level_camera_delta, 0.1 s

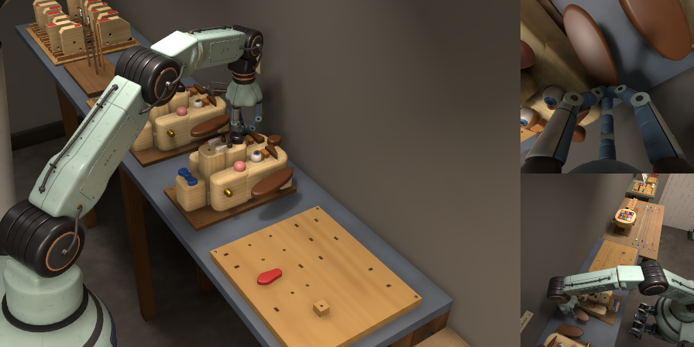R -29 868 1378, 0 100 -1, 53 0 85, 0, tips 0 -7 147, 7 4 147, -6 4 147. Base. Camera 957, 1 59 80, 100 -2 0

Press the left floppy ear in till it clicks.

R500514500500500500500t500504498i494497497m506497497 B500500500
